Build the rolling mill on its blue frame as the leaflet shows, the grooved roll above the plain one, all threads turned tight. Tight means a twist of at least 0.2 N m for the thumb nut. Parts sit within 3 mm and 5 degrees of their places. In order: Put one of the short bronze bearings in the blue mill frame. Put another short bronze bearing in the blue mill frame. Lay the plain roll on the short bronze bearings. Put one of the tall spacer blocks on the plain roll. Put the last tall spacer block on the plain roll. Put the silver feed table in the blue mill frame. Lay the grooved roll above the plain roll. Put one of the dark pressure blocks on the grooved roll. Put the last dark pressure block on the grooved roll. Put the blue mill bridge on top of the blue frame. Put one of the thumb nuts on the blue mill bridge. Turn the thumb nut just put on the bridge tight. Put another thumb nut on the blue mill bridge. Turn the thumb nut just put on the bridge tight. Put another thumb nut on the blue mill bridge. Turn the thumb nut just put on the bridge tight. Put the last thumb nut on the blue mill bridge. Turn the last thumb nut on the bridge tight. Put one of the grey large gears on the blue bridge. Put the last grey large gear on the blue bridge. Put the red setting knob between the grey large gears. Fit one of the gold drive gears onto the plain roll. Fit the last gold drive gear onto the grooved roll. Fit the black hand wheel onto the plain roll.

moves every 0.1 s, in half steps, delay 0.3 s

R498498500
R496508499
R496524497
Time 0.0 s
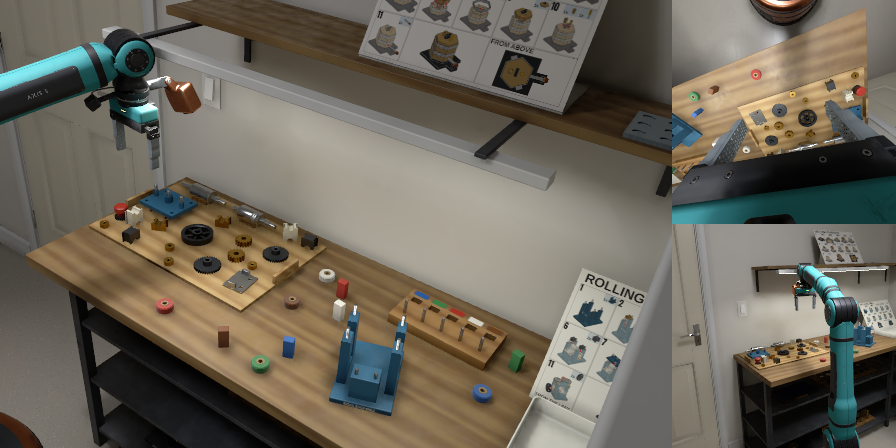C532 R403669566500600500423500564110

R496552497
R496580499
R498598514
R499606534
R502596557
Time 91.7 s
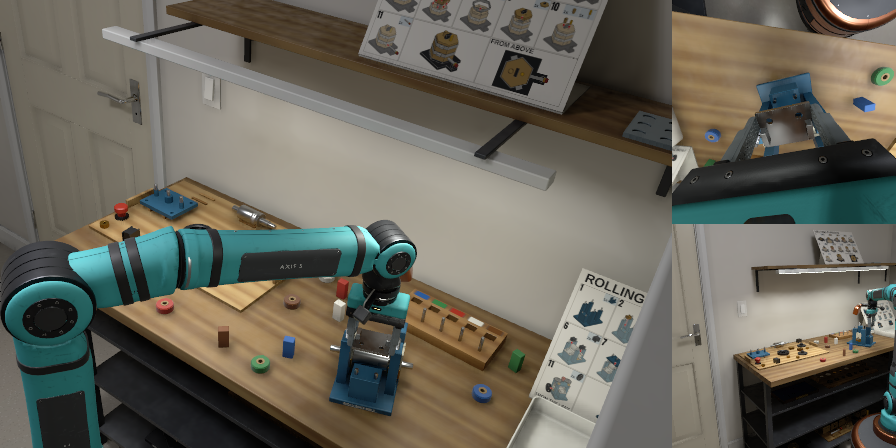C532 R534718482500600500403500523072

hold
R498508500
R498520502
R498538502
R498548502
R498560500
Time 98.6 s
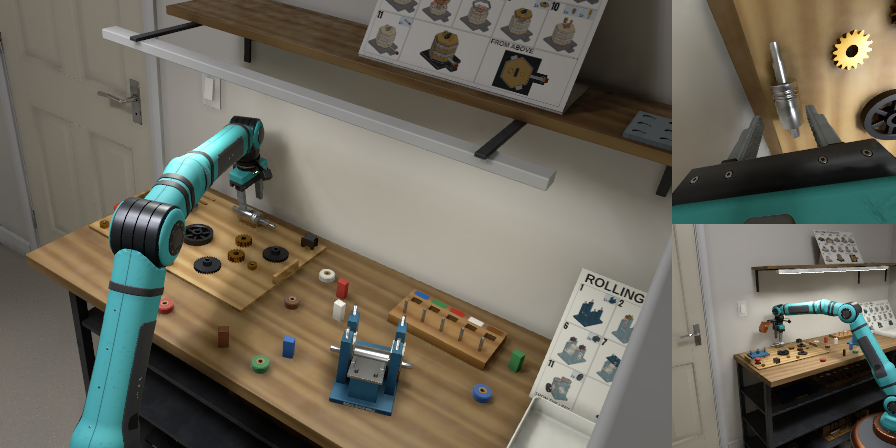C532 R458738644508599512444514418060

R501546496
R500554498
R500548498
R500536498
R500520498
R501508496500500500460
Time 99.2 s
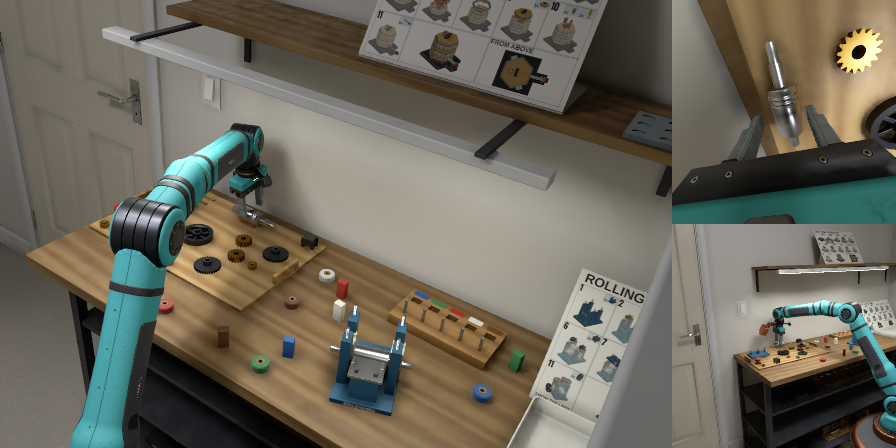C532 R458745643508599512444514418060

R500500498500500500460
R500496498500500500460
R500496498500500500490
R500494498500500500490
R500478498500500500490
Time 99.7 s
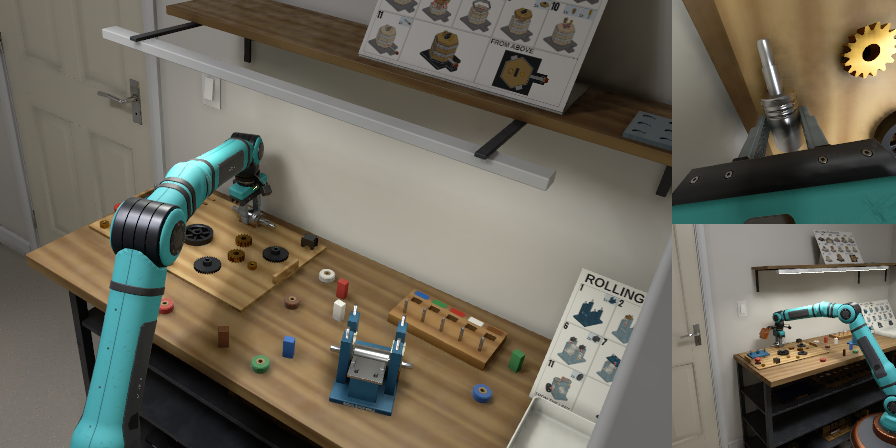C532 R458750643508599512444514418042

R503460494
R512436473500498500500
R526418445500496500500
R544406411500494500500
R559410387498492500500
R570416369498490502500
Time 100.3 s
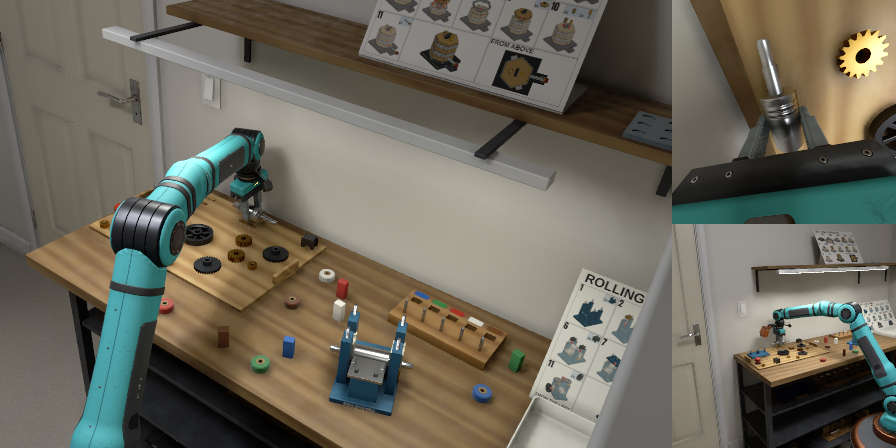C532 R459745642507599511445513418042

R573426361496490501500
R576434358496490501500
R576442356496490501500
R576448354496490501500
R579454352496490501500
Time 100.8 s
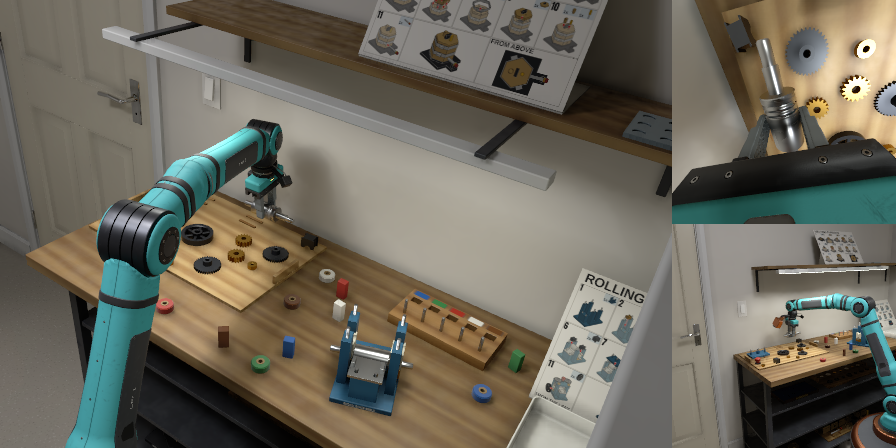C532 R472730619506599510450512414042

R579456352496490501500
R579458350496490501500
R579460350496490501500
R579460350496490501500
R579460352496490501500
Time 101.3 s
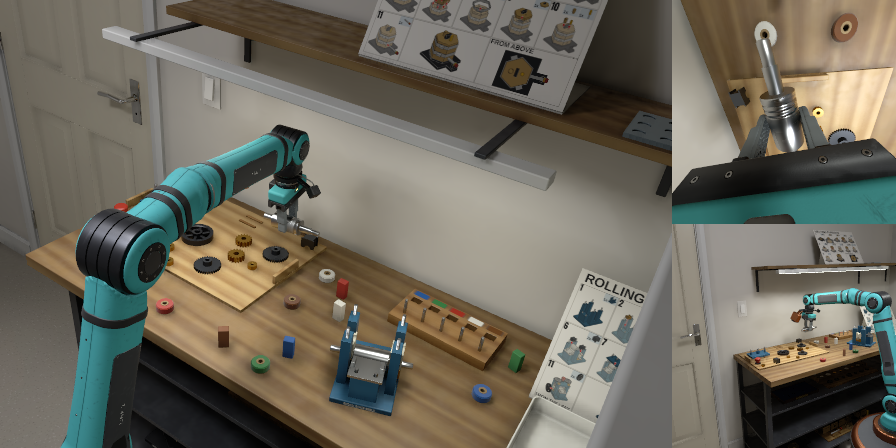C532 R488721590504600508456509411042

R579460352496490501500
R579460352496490501500
R579460350496490501500
R579462350496490501500
R579464352494490501500
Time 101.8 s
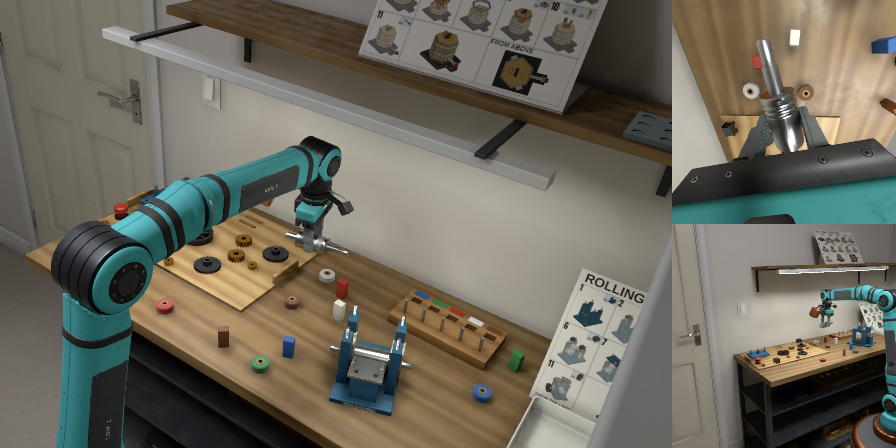C532 R505714560502600506463506407042

R579472352494490499500
R579478350494490499500
R579488348496490499500
R579494352496490501500
R573504363496490501500
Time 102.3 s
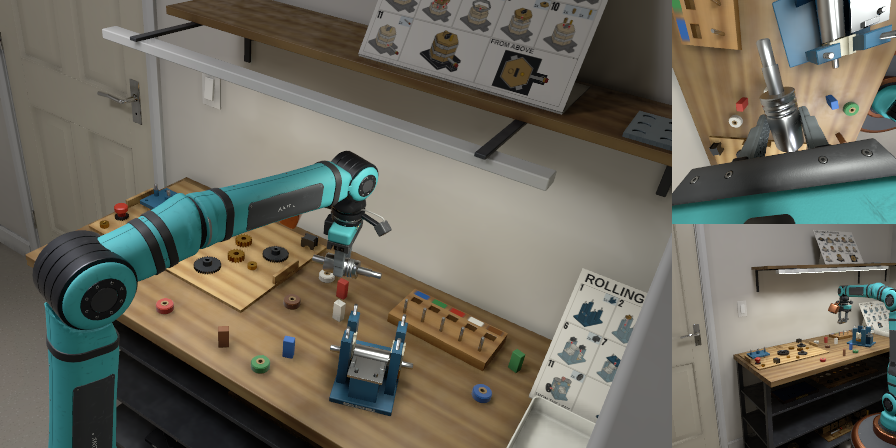C532 R521709530501600503470503405042

R564510380494492499500
R543520417496494499500
R523528453
R509522481
R501510494
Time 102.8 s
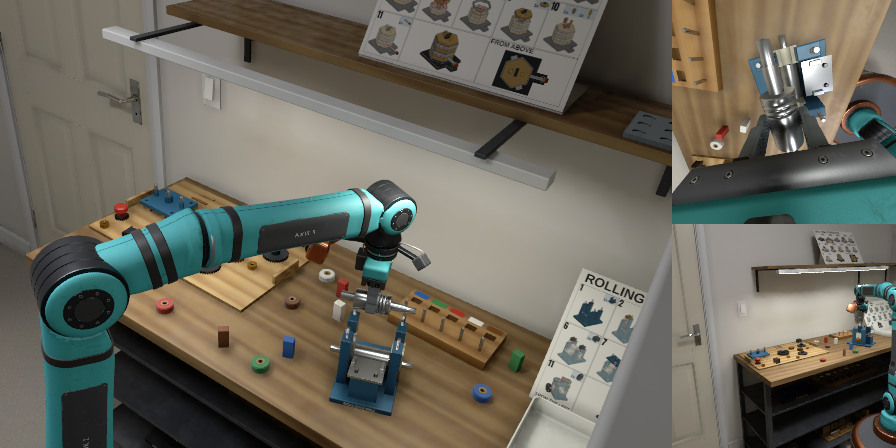C532 R536710503500600501477501403042

hold
hold
hold
hold
hold
R496492501
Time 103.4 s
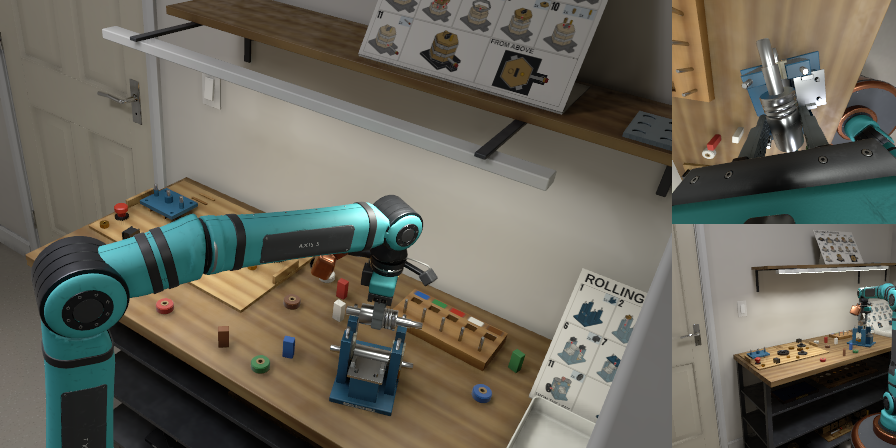C532 R538714499500600500478500403042

R495492503
hold
R496492501
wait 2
R496504499500500502500
R496518497499500504500
R498534498502500510500
R498542498504500515500
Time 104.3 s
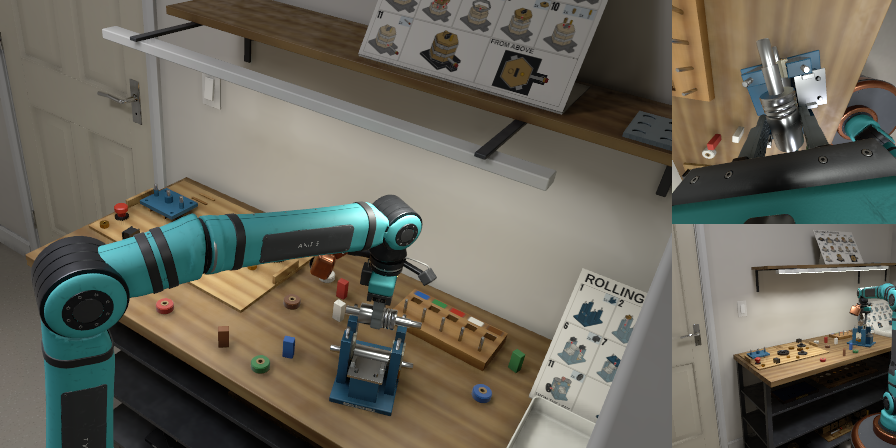C532 R538715499500600500478500403042

R498542500504500517500
R498538500504500515500
R498528500502500510500
R498516498
R500506498
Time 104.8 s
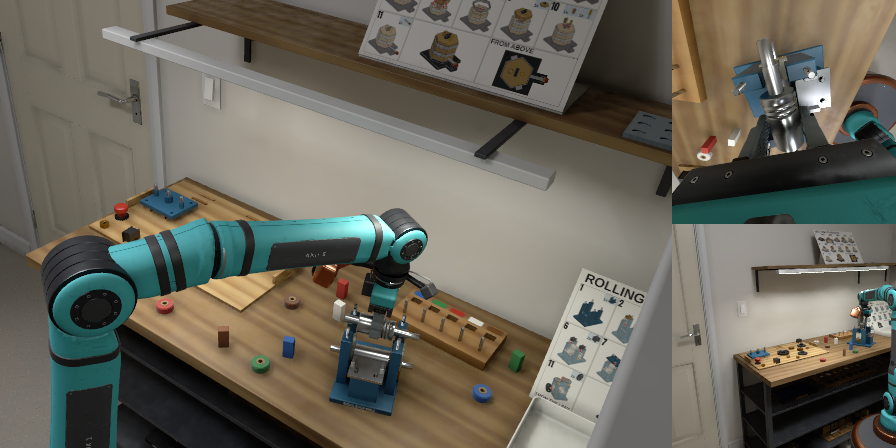C532 R538722499492600502478500403042

R502500498
R500496500499500496500
R500496500498500490500
R496498499496500483500
R496500499495500479500
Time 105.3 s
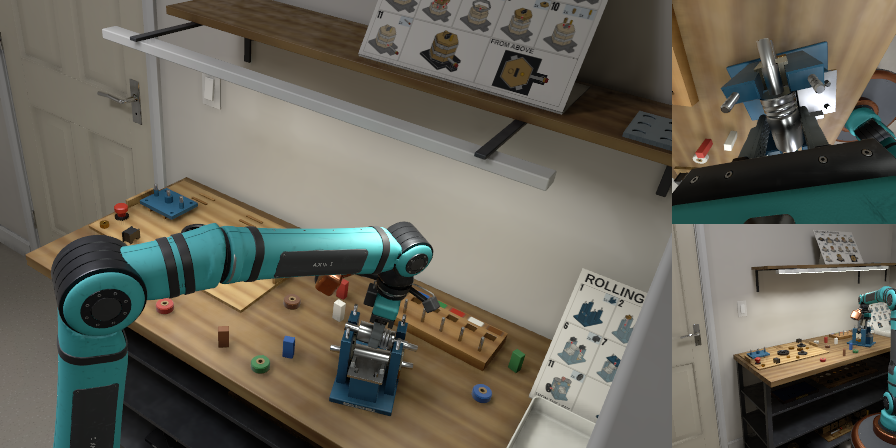C532 R538727499488599503478500403042

R494502501
R494504501498500490500
R494506501
R496508499
R496502499
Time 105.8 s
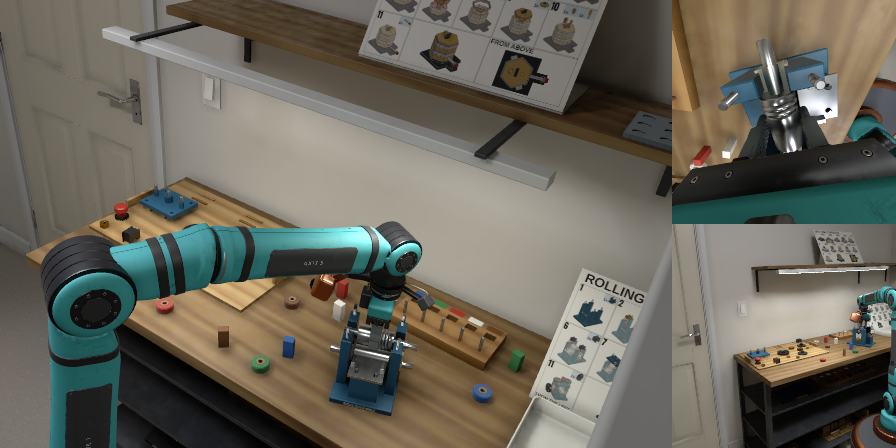C532 R538729499498600500478500403042

hold
hold
hold
R498492500
hold
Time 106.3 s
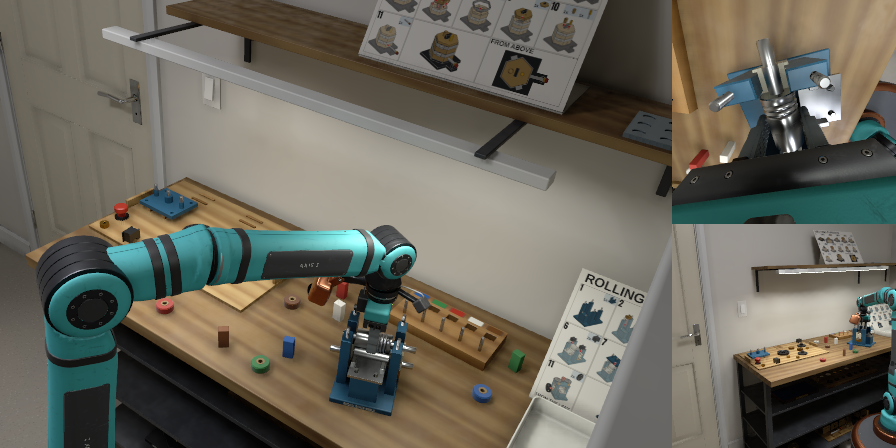C532 R538731499499600500478500403042

R498496500
R498498500
hold
R498500500500500500510
R498498500500500500509
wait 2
R498496500
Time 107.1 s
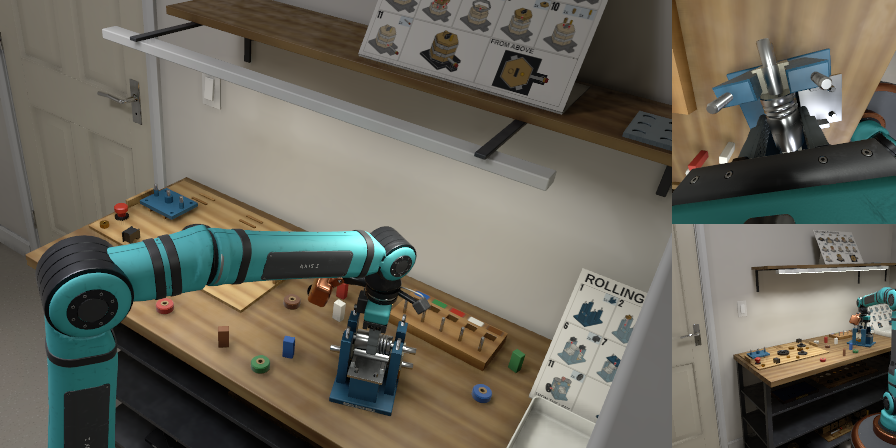C532 R538732499500600500478500403043

R498480500
R496460499
R496430499
R495408505
R489400533500502498500
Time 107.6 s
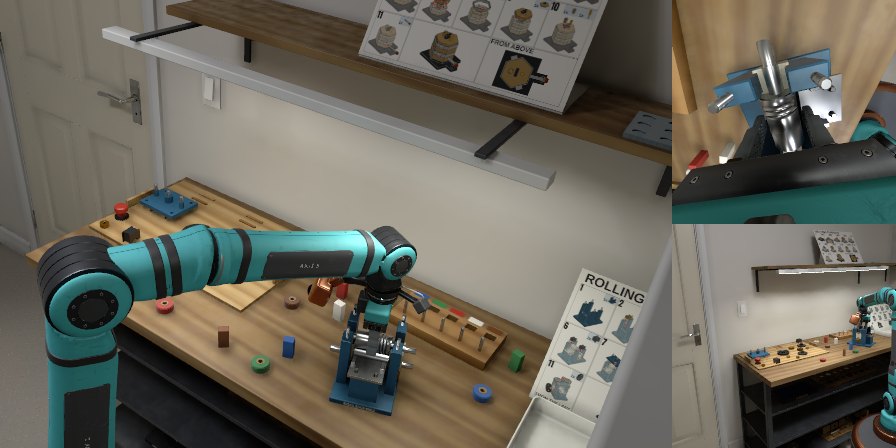C532 R538731499499600500478500403051

R478406565499504496500
R466428606499506494500
R458452635497506491495
R453478653498508490500
R450496660498508490500
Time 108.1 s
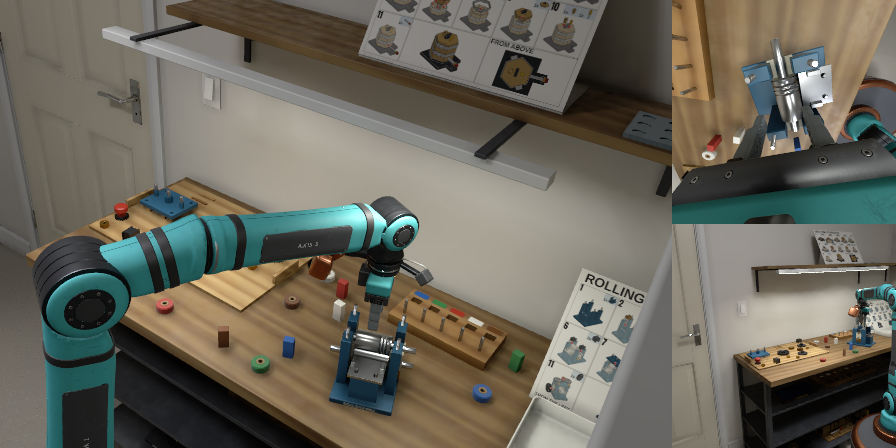C532 R537715503500600500477500403051

R450510660499508490500
R450518660499508490500
R450524658499508490500
R450526660498506490500
R450528660497506491500
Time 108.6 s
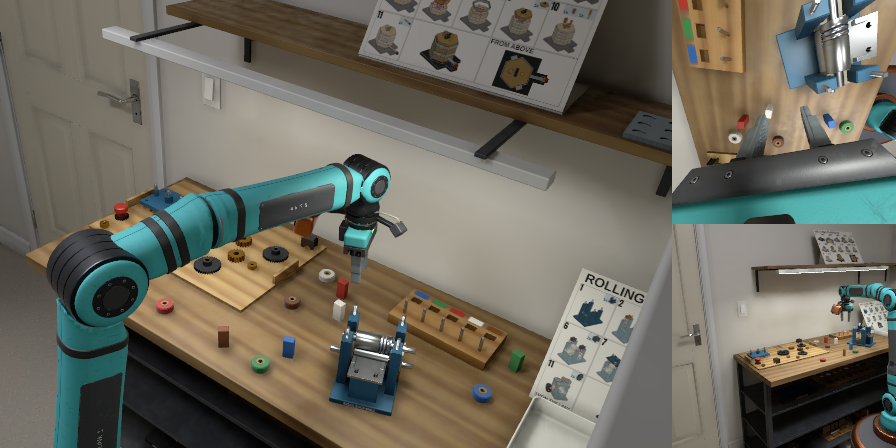C532 R528710533507600497471499404046

R450528660497506491500
R450528658499508492500
R450530658499508490500
R450534656499508490500
R453542655498506490500
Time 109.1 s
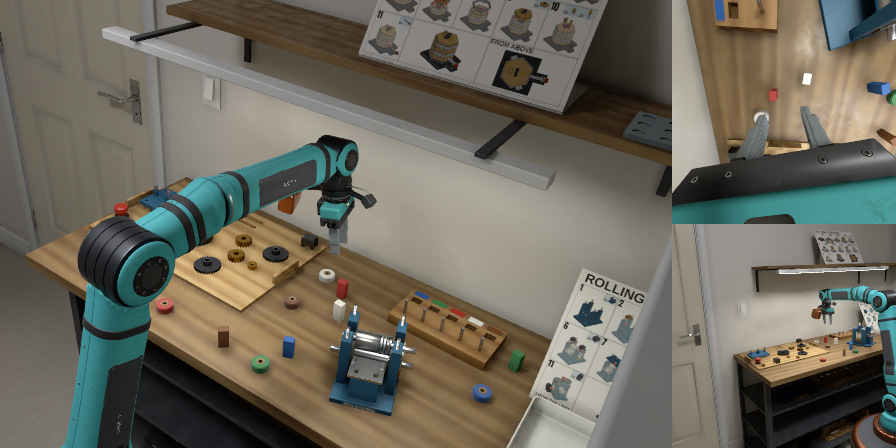C532 R518715565513599494466499406046

R453554651497506491500
R456562645497506491500
R460568632499506494500
R465568610499506494500
R477564571
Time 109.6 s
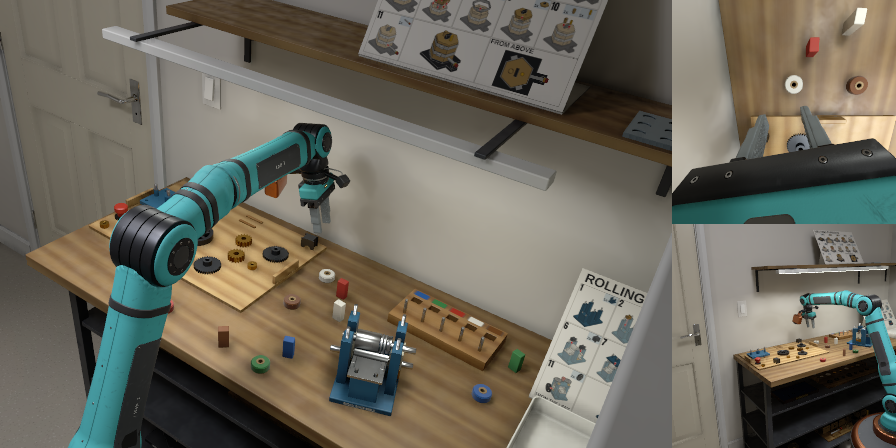C532 R508723597520598491461500408046

R486554536
R496534512
hold
hold
hold
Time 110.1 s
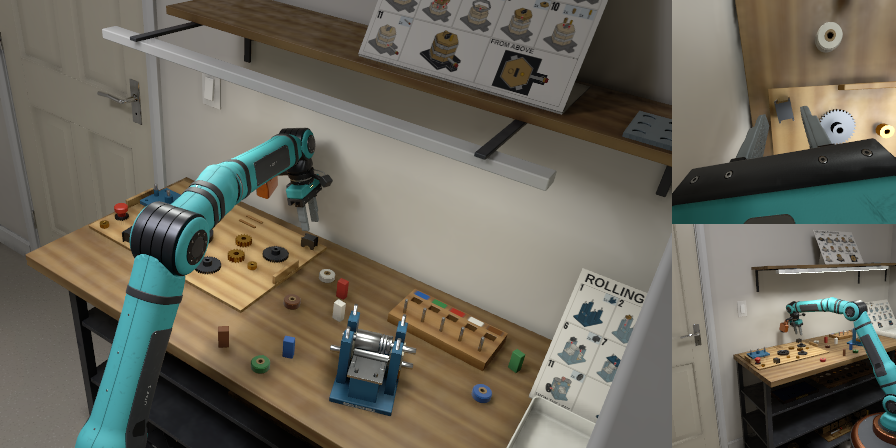C532 R501737618523597489458499409046

hold
hold
hold
R503496496
R503496494
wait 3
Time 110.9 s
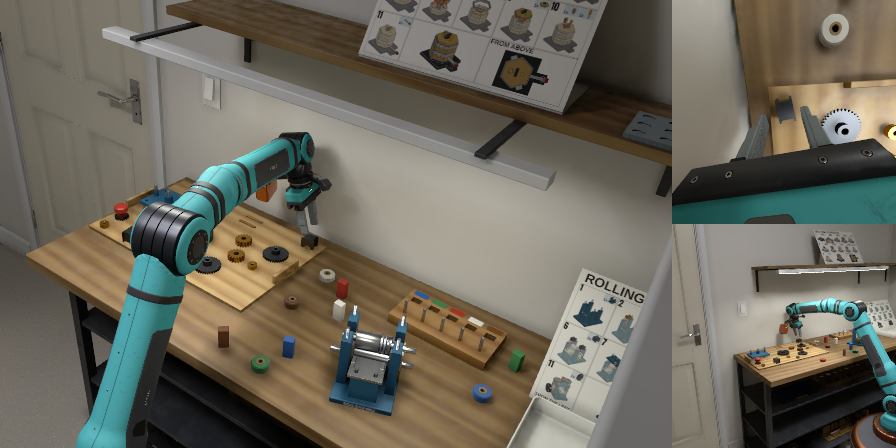C532 R501739618523597489458500409046

R501516496
R501534496
R501544496
R500540498
hold
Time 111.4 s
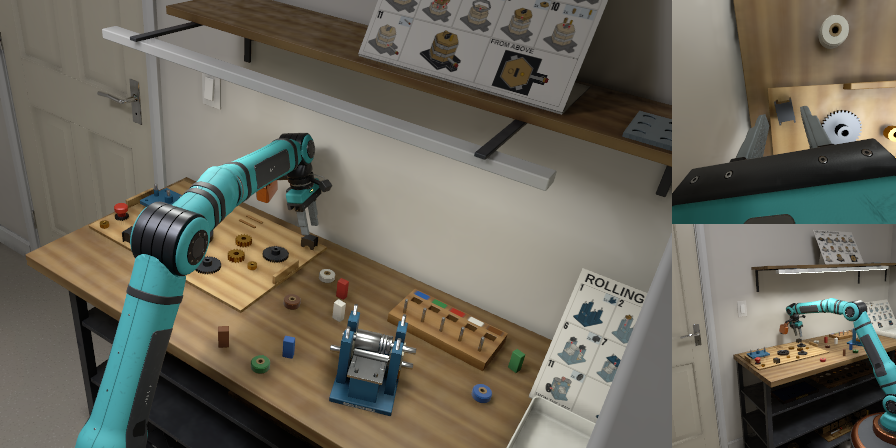C532 R501741618523597489458500409046

R500510498500500500460
R500502498500500500460
R501500496500500500462
R500498498
R500496498
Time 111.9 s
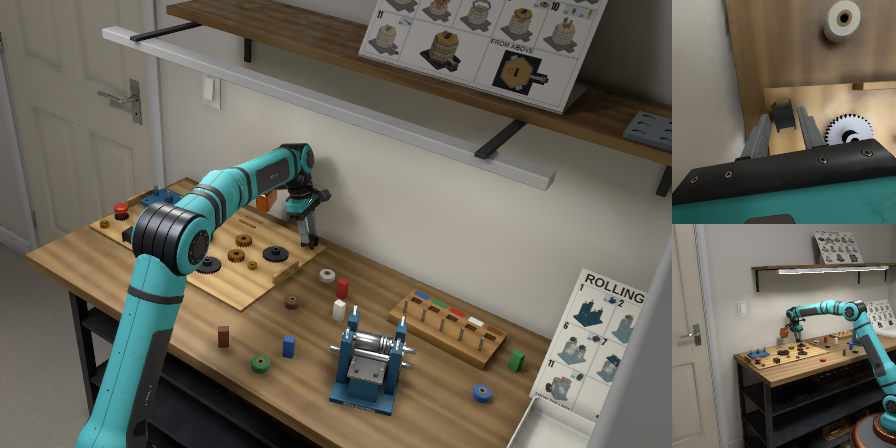C532 R502747618523597489458500409028

R500480498
R501458492500502500500
R511432469500510498500
R523414439500520498500
R539406401500530500500
R549406374500538500500
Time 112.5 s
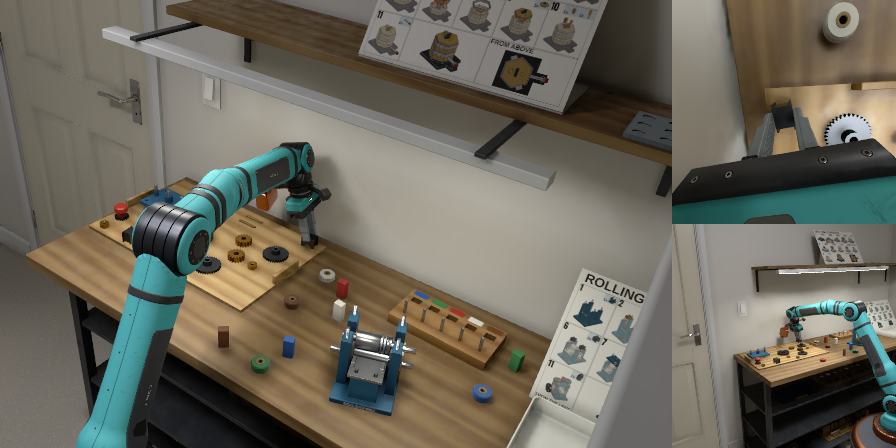C532 R502745618523597489458500409027

R556412357500544500500
R559420347500548500500
R560430341500550500500
R563440337500550500500
R563446335498552500500
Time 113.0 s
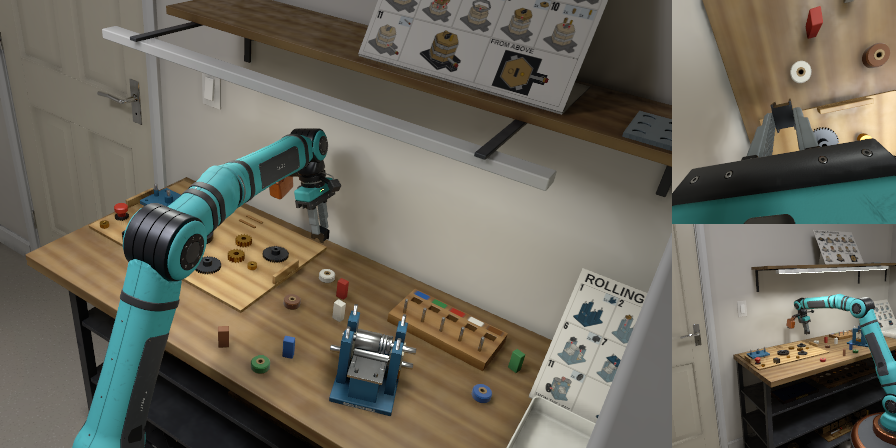C532 R509728599521597485440500420027

R563448335498552500500
R563450335498552500500
R563450335500552500500
R563450335500552500500
R561450335498552500500
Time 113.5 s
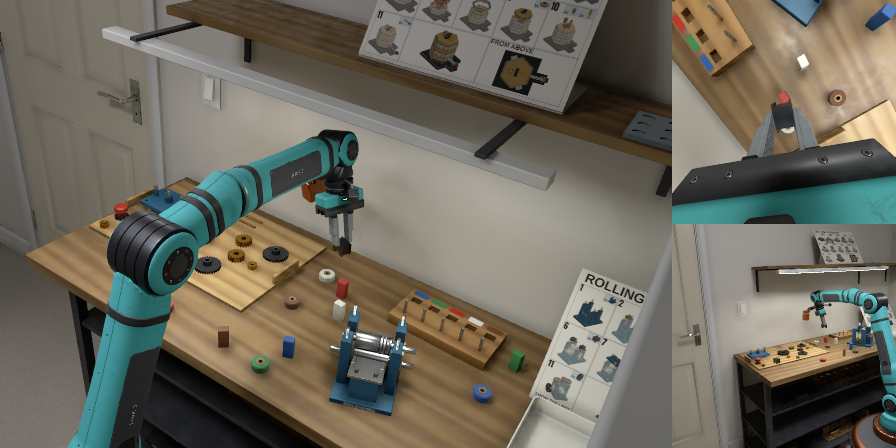C532 R522716567514597478416500446027

R561456335498552500500
R563462335498552500500
R563472335498552498500
R563484335498552500500
R557498347498548500500
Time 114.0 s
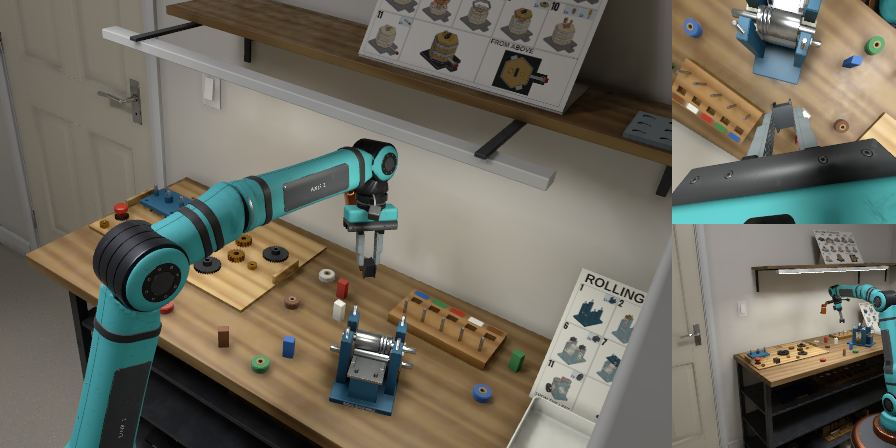C532 R536707534505597475402500480027

R550508366498542500500
R536524406498530498500
R520534446
R507530479
R501516494500502500500
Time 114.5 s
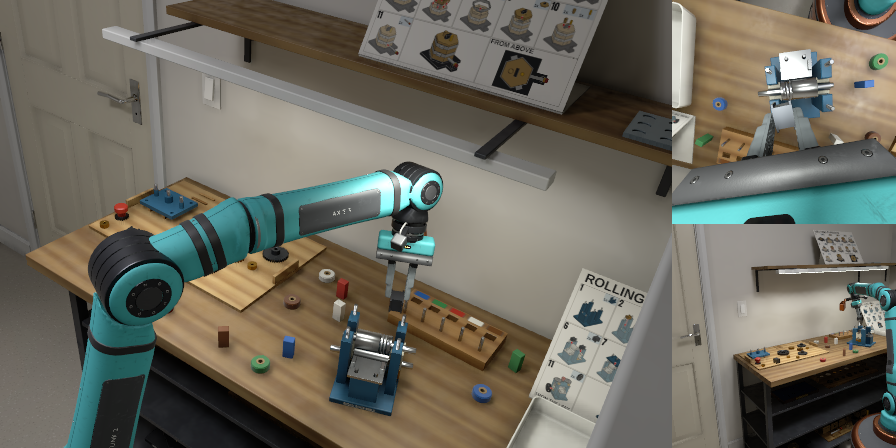C532 R548704502496597475401499515027

hold
hold
hold
hold
hold
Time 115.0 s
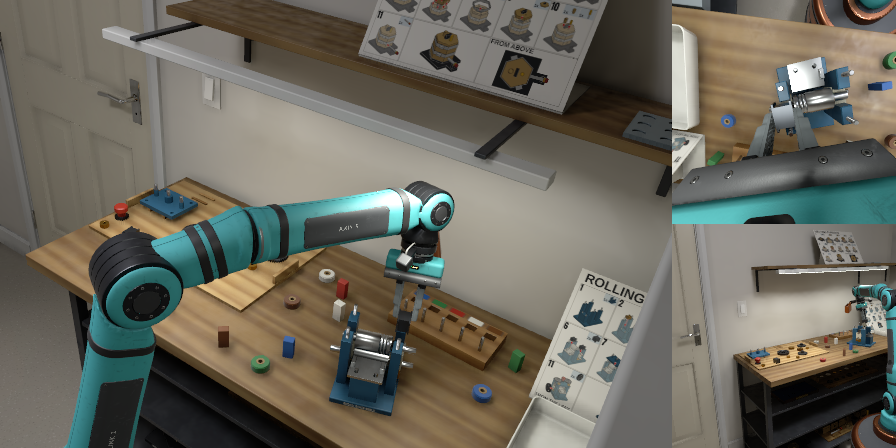C532 R551709496494597475403500522027

hold
R493496503
hold
hold
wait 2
R498510500
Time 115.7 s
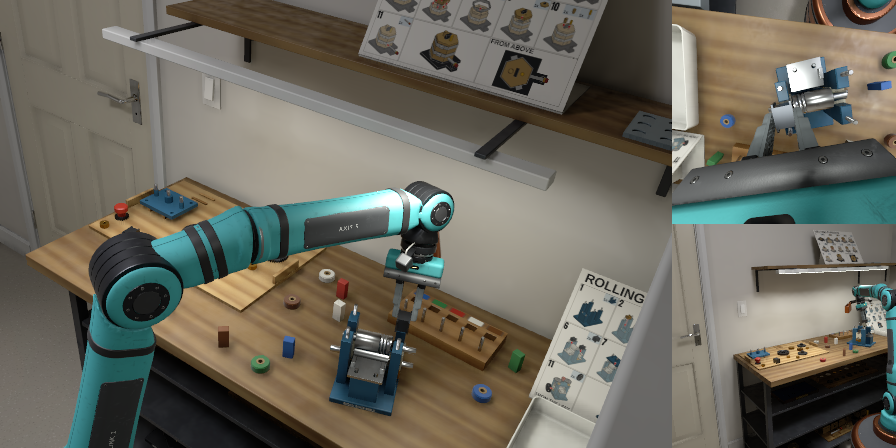C532 R551709496494597475403500523027

R498524500
R498534500
R496536499
R496530499
R498522500
R500514500
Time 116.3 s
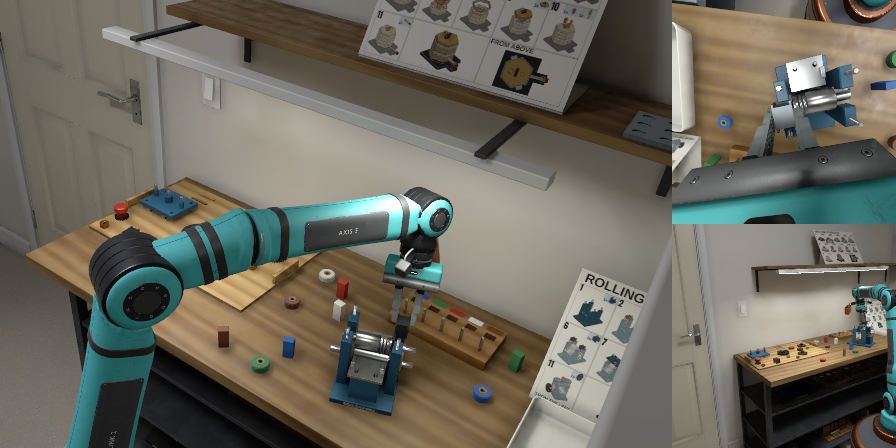C532 R551714496494597475403500523027

R500510500
R498516498
R498524498
R498528500
R500528500
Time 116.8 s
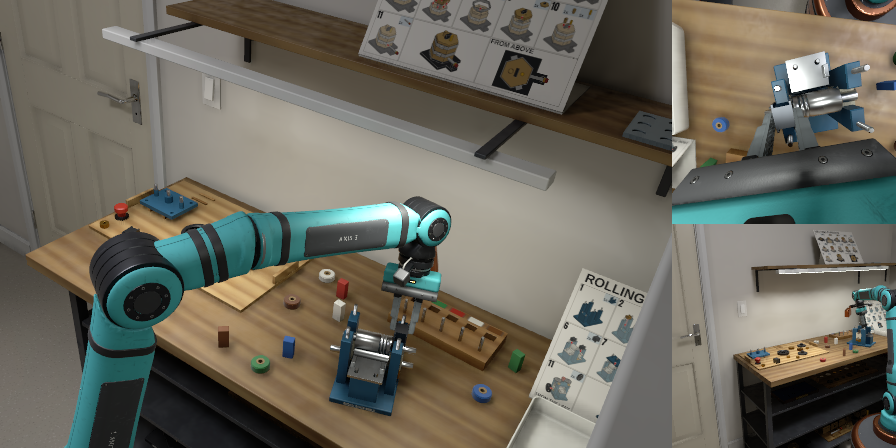C532 R551718496494597475403499523027

hold
hold
R498500500
hold
hold
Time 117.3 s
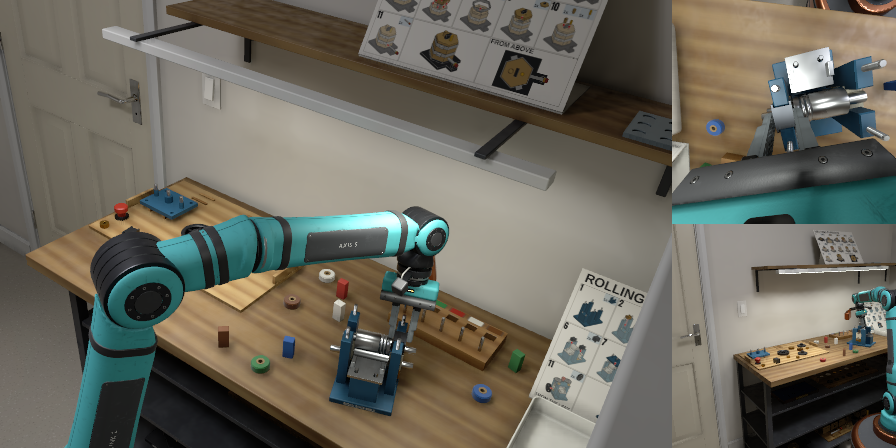C532 R551724496494597475403499523027

R498496500
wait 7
R498498500500500500510
R498498500500500500508
hold
hold
R496492499
R498476500
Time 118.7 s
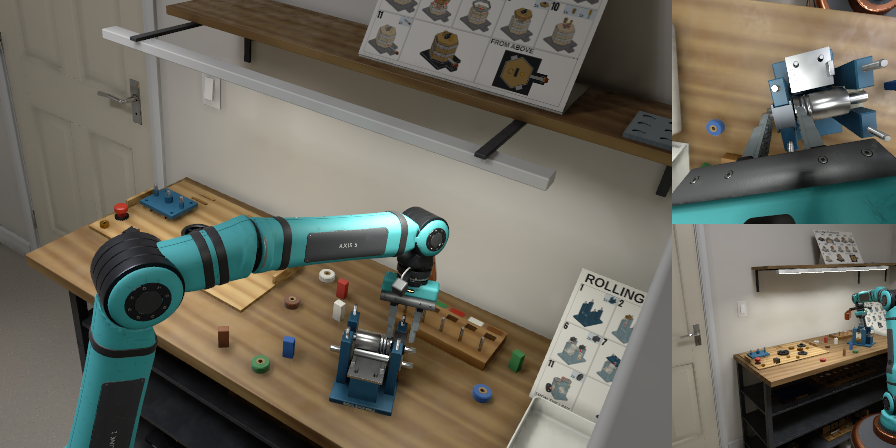C532 R551724496494597475403500523035

R494456501
R478432513500500498500
R451420531502502498500
R413430558502504498500
R381450579504504499500
R361472593506504499500
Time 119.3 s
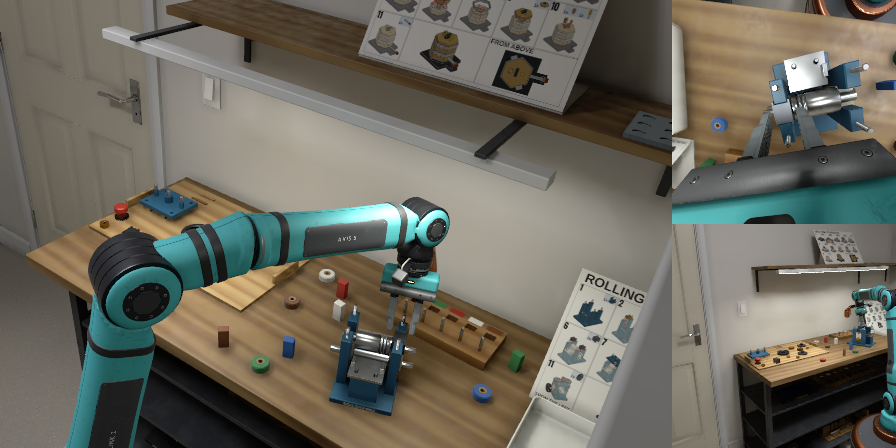C532 R550717497494597475403500523035

R352482597506506499510
R350490599508506499500
R348496601506506499500
R350504601508506499500
R350510601508506499500
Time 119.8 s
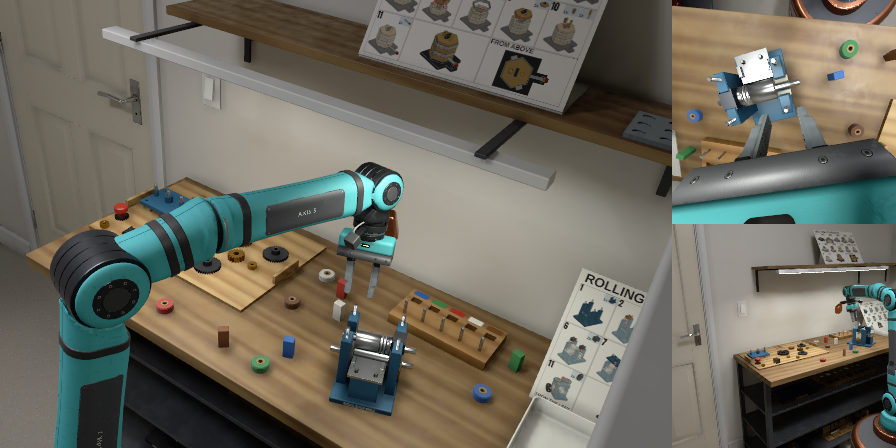C532 R525709513495597478403501526045

R350516599508506499500
R350518599508506499500
R350518599508506499500
R350518599508506499500
R350520599508506499500
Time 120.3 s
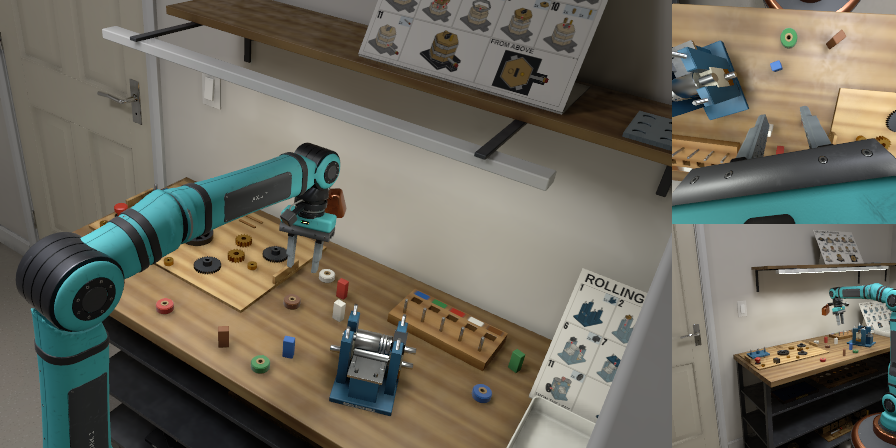C532 R495710534496598483404501529045

R350520599508506499500
R351520601508506499500
R351520601508506501500
R352520599506506499500
R352520599506506499500
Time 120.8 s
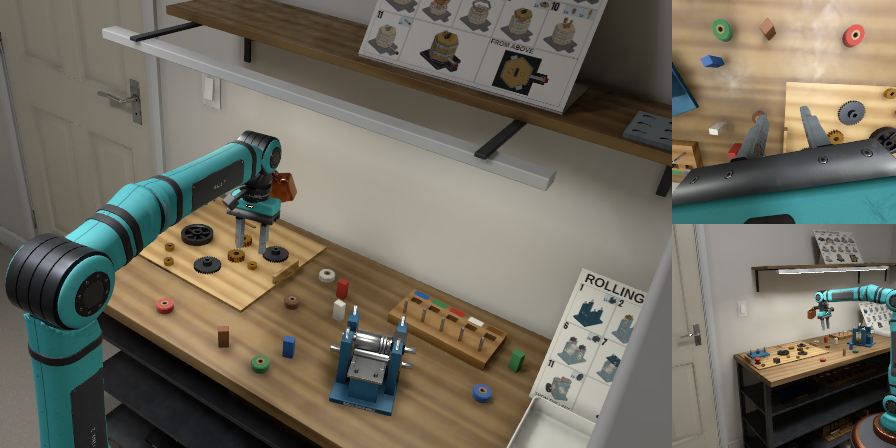C532 R464714554497599487406501533045

R350518599508506499500
R352520599508506499500
R352524599508506499500
R352530597508506499500
R354536598508506501500
